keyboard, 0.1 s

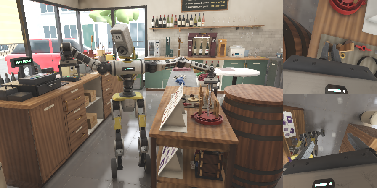R -525 269 1416, 0 100 0, -98 0 -18, 110. L 627 495 1741, -11 85 -51, -98 0 20, 11. Base. Camera 645, -1 28 96, 100 2 0

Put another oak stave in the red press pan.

L> d2 r8 s4 x11
